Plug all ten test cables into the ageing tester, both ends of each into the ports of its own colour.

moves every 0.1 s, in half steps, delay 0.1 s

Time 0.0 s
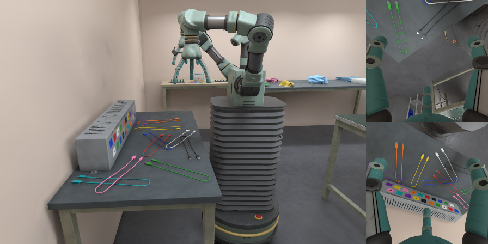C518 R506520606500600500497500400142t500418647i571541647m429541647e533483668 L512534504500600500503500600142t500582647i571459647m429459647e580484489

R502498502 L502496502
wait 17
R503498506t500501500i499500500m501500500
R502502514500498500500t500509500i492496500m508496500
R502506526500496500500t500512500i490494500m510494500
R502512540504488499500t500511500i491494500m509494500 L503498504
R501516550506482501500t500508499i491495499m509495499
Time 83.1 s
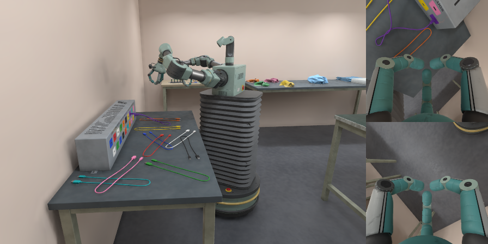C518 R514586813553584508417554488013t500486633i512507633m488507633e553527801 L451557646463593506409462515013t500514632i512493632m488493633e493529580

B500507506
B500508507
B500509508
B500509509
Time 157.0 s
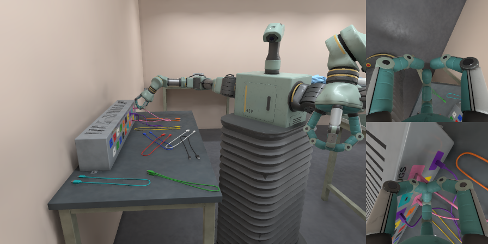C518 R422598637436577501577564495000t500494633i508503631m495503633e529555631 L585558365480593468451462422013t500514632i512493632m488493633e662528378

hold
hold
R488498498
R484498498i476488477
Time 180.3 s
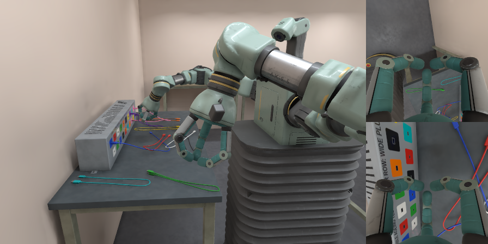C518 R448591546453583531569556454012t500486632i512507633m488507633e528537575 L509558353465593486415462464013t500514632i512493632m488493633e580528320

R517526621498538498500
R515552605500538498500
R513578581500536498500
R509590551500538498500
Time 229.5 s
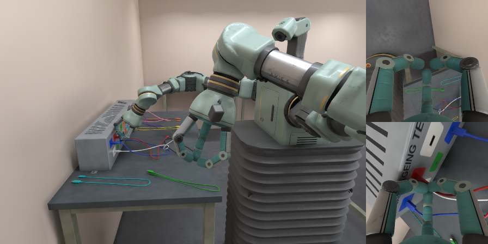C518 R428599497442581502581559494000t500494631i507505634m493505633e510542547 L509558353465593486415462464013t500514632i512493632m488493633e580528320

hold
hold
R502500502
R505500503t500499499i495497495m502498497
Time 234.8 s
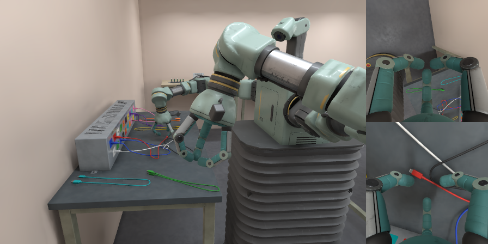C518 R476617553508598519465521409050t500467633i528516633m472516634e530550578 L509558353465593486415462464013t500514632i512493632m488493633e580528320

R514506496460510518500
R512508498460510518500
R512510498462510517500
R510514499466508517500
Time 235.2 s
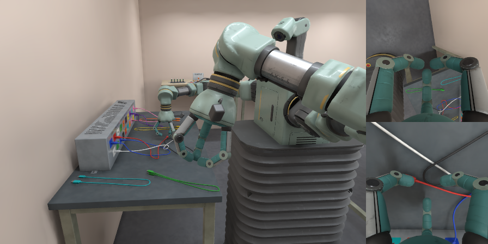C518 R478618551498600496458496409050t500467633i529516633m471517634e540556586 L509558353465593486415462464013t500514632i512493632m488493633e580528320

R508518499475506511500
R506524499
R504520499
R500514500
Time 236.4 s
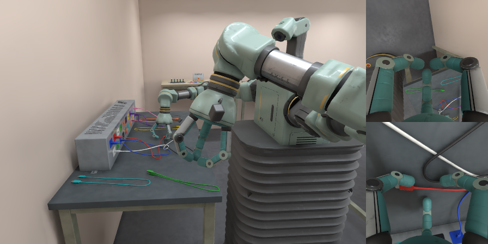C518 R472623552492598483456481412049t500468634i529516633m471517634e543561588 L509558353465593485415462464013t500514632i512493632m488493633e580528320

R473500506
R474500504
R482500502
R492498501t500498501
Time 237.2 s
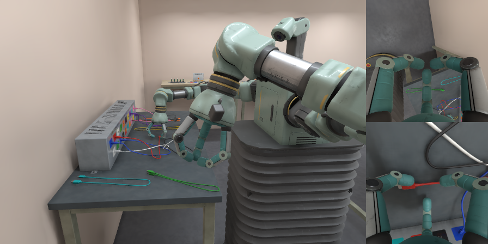C518 R466622553492598483456482412047t500468634i527516633m473516633e538561585 L509558353465593485415462464013t500514632i512493632m488493633e580528320

R501480496531478488500i489494499m511493499
R500480498533478487500t500506500i495497500m507496500
R496482501535478489500t500504500i496497500
R497482505535478489500i496498500m504498500
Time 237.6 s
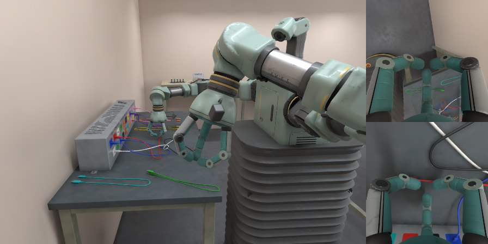C518 R466619553500600500467499406022t500480633i516510633m484509633e533556580 L509558353465593485415462464013t500514632i512493632m488493633e580528320

R495484507535476491500t500503500
R495486507535476491500t500504500
R493490507537476493500t500504497i494496496m507496496
R495492507537478493500t500502500i500499500m501500500
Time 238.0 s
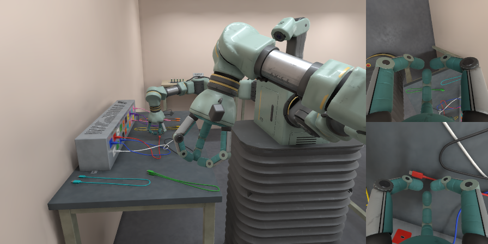C518 R465616554504597523482524404012t500485632i512507632m488507632e525550573 L509558353465593485415462464013t500514632i512493632m488493633e580528320

R495494507538478495500m499500500
R497494505536478497500
R497496505536476499500i501501501m498501501
R499496504534478499500
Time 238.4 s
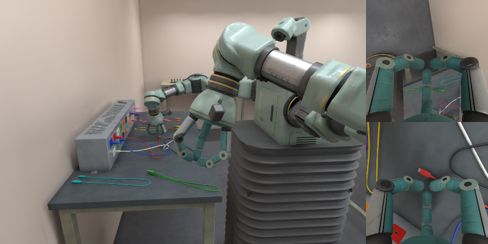C518 R464615556502590544496544410013t500485633i513507632m488507632e521547567 L509558353465593485415462464013t500514632i512493632m488493633e580528320

R500498502524484501500
R500498502512492500500
hold
hold
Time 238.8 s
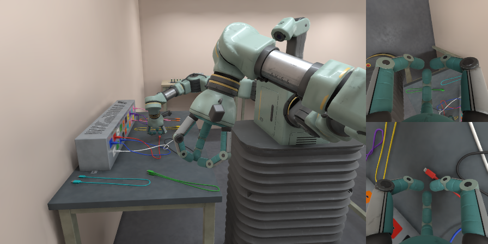C518 R463615557498584554502554416013t500485633i512507632m487507633e519546565 L509558353465593486415462464013t500514632i512493632m488493633e580528320

hold
R511508507496496501500
R518520512494494499500
R522534513492492499500
R518538512492492499500
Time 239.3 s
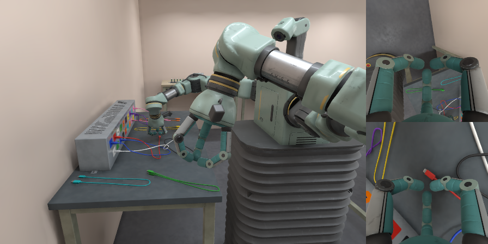C518 R465617557498585552504552415013t500485633i512507632m487507633e521547568 L509558353465593486415462464013t500514632i512493632m488493633e580528320

R511534507
R505526503t500505500i497498500m504498500
R502518500i496498500
R502510498t500505500i496498500m504498500
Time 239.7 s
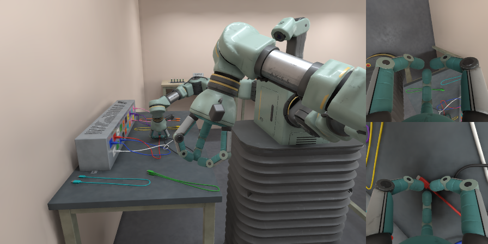C518 R466623558496587549507549413010t500488633i511506633m489506633e523551569 L509558353465593485415462464013t500514632i512493632m488493633e580528320

R504506497t500505500i496498500m504498500
R504506499t500505500i500501500m500501500
R504508499
Rt500504497i494497496m506497496
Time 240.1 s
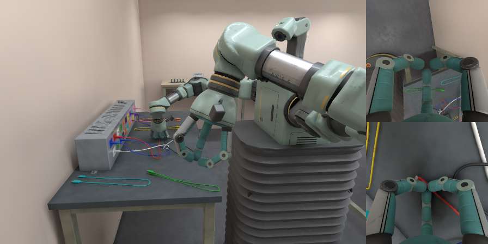C518 R466624558496587549506550413004t500491634i510505633m491505633e523551569 L509558353465593486415462464013t500514632i512493632m488493633e580528320

Rt500511491i485491488m515491488
Rt500517485i478487478m523487478
R504506501t500517486i476488476m524488476
Rt500516487i478489478m522489478
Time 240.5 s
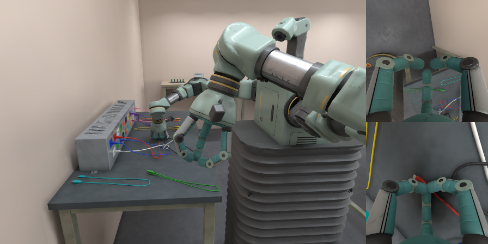C518 R466624557496587549507549413000t500494630i507502631m493502631e522551569 L509558353465593486415462464013t500514632i512493632m488493633e580528320

R503502504
R502498502t500516487i477489478
R502496502
R504494501m523488477
Ri477488477
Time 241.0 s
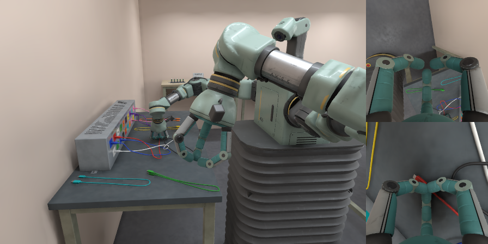C518 R466624558496587549507549413000t500494631i507503631m493503631e522551569 L509558353465593486415462464013t500514632i512493632m488493633e580528320

R502492502t500516486
R502490502
R502490502
hold
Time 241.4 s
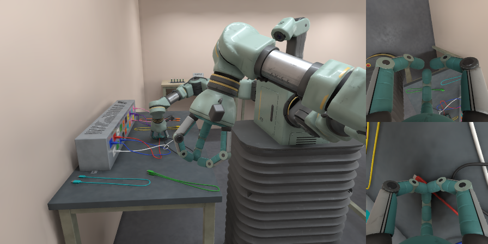C518 R466623558496587549507549413000t500495631i507503632m493503631e523550569 L509558353465593485415462464013t500514632i512493632m488493633e580528320

hold
hold
R502486500
R502476500
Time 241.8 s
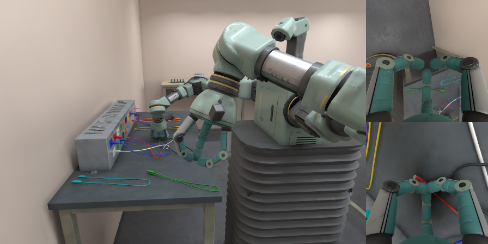C518 R466623558496587549507549413000t500495631i507503632m493503631e523550569 L509558353465593486415462464013t500514632i512493632m488493633e580528320

R502466500
R504464499
R502468500
R502474500
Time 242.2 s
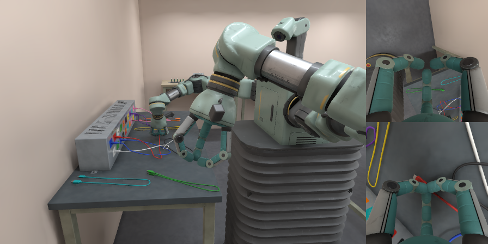C518 R467618558496587549507549413000t500495631i507503632m493503631e523547570 L509558353465593486415462464013t500514632i512493632m488493633e580528320

R502484502
hold
hold
hold
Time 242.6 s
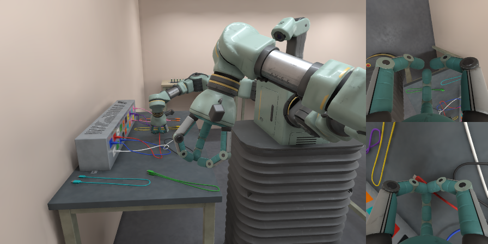C518 R467615558496587549507549413000t500495631i507503632m493503631e523546570 L509558353465593486415462464013t500514632i512493632m488493633e580528320

R502486500500490500500
R502474500500478500500
R500466502502466500500
R500468502502458500500
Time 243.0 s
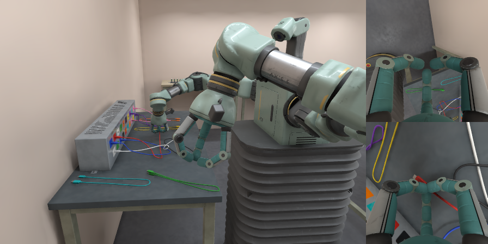C518 R466613557493587549513549414000t500495631i507503632m493503631e524544571 L509558353465593486415462464013t500514632i512493632m488493633e580528320

R494470503502454502500
R486472504502452502500
R478474505502452502500
R472478504502452500500
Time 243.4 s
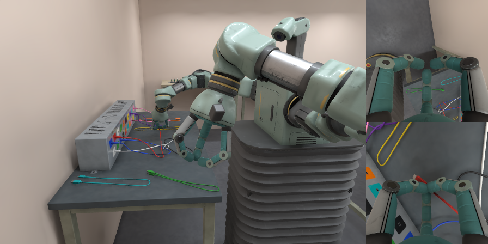C518 R464608558479586546535551421000t500495631i507503632m493503631e528541575 L509558353465593486415462464013t500514632i512493632m488493633e580528320

R466482505502452500500
R462486505502452502500
R463490507502452502500
R463494507502452502500
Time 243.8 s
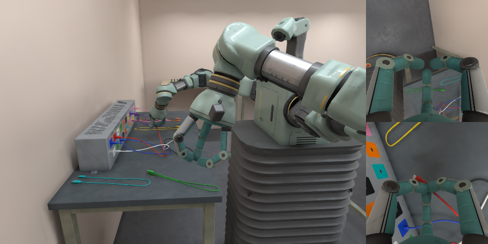C518 R457605558465585539558552438000t500495631i507503632m493503631e531541579 L509558353465593486415462464013t500514632i512493632m488493633e580528320

R460494505500452502500
R458496506500452502500
R460498505501452504500
R460500505501452504500
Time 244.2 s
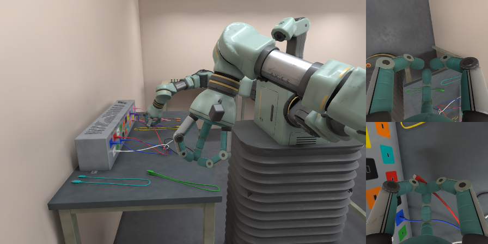C518 R449605559455585528573553457000t500494631i507503632m493503631e534543581 L509558353465593485415462464013t500514632i512493632m488493633e580528320

R460502505501452504500
R461502507500452502500
R462504505501452504500
R464506505501452504500
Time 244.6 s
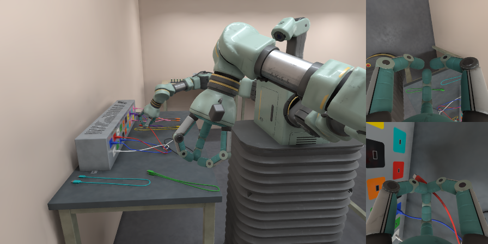C518 R443606559449584516581554476000t500494631i507503632m493503631e535545583 L509558353465593485415462464013t500514632i512493632m488493633e580528320

R468512504501452504500
R470516504501454504500
R468524502500464502500
R462530501500476502500
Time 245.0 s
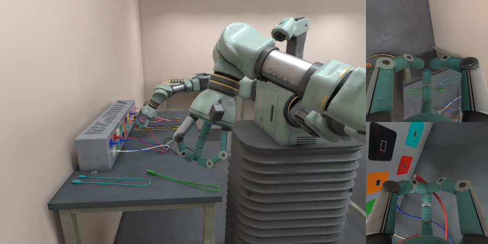C518 R436609560444583500583556502000t500494631i507503632m493503631e535549583 L509558353465593485415462464013t500514632i512493632m488493633e580528320

R459526498
R461514497500494502500
R475504497
hold
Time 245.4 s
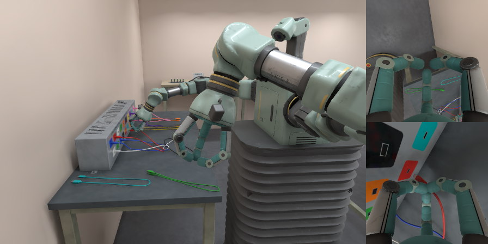C518 R429613559444583497583556507000t500494631i507503632m493503631e530552578 L509558353465593485415462464013t500514632i512493632m488493633e580528320

hold
hold
hold
R500498500
R496498499
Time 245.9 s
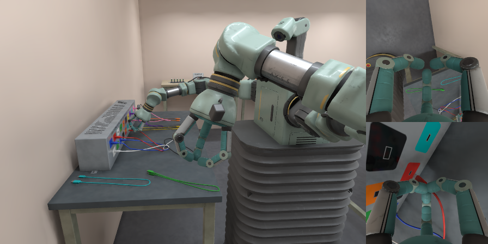C518 R429613559444583497582556507000t500494631i507503632m493503631e530552578 L509558353465593485415462464013t500514632i512493632m488493633e580528320

R494496497
R494496497
R494496499
R494498499
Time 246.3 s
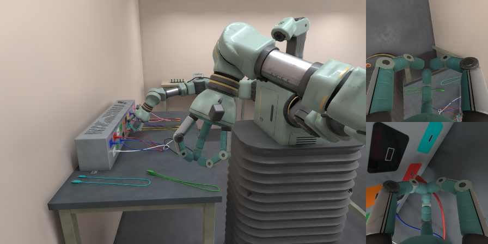C518 R428613559444583497583556507000t500494631i507503631m493503631e529552577 L509558353465593485415462464013t500514632i512493632m488493633e580528320

R495500497
R497502494
R497504494
R497506494
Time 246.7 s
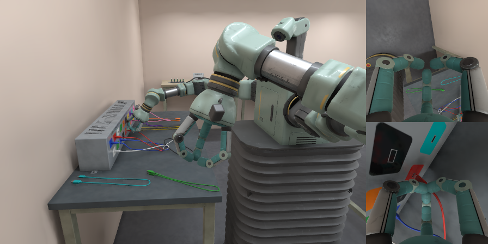C518 R426613558444583497583556507000t500495631i507503631m493503631e528553575 L509558353465593485415462464013t500514632i512493632m488493633e580528320

R495504497
R496500499
R494494499
R492490501
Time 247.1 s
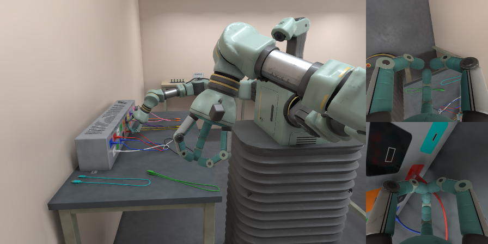C518 R426614558444583497583556507000t500495631i507503632m493503631e527553575 L509558353465593485415462464013t500514632i512493632m488493633e580528320

R490488501t500516486
R488486502
R486488498501500504500t500516486
R484492498499500510500
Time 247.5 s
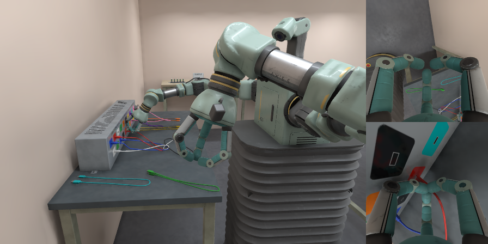C518 R425613558444583497583556506000t500495631i507503632m493503631e526553574 L509558353465593485415462464013t500514632i512493632m488493633e580528320

R481494497500500514500
R479496497500500514500t500516486i476487476m524487476e495504495
R477492495499500510500
R473490496i476486476m524486476
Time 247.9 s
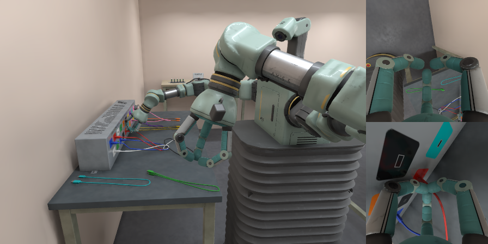C518 R424613558439580497579561506000t500496631i507504632m493504632e527554575 L510558353465593485415462464013t500514632i512493632m488493633e580528320

R475494497
R478498499
R486498500500498502500t500515485
R494498499
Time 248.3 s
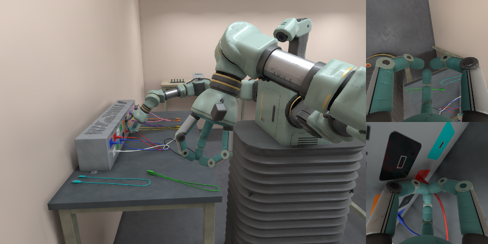C518 R423612558438578497578562506000t500498631i507506632m493506632e527554574 L510558353465593486415462464013t500514632i512493632m488493633e580529320

R500500498
R506500499
R506498499
hold
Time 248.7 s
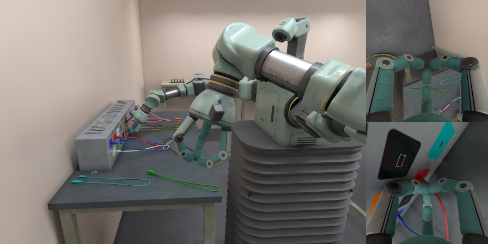C518 R424613558437578497578563506000t500497631i507505632m493505632e528554576 L509558353465593485415462463013t500514632i512493632m488493633e580529320

R502496498
hold
hold
R504498499
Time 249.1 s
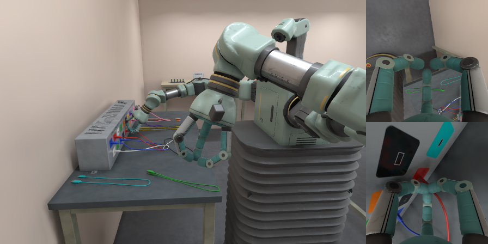C518 R424613558437578497578563506000t500497632i507505632m493505632e528553576 L509558353465593485415462464013t500514632i512493632m488493633e580529320

R508500501t500509490i482489483m518489483
R510500501t500497497i496497494m504497494
R512500502t500488501i506504500m493504500
R516498502t500488502i508506501m492506501
